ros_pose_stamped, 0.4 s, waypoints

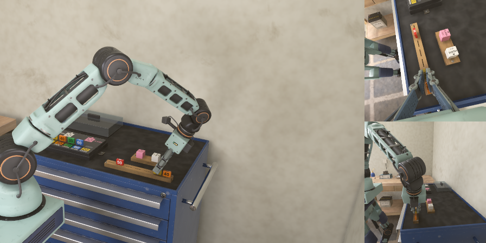R 459 -261 1004, 1 46 -89, 100 0 0, 8. Base. Camera -683 -659 1700, 89 25 -39, 31 -95 9
pose: {position: {x: 0.4590, y: -0.2605, z: 1.0040}, orientation: {x: -0.688, y: -0.686, z: -0.169, w: 0.165}}
gripper: {position: 0.0078}
base: {forward: 0.0000, left: 0.0000, turn_left: 0.000}

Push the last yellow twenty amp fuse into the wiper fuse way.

pose: {position: {x: 0.4597, y: -0.2545, z: 1.0335}, orientation: {x: -0.688, y: -0.686, z: -0.168, w: 0.165}}
gripper: {position: 0.0000}
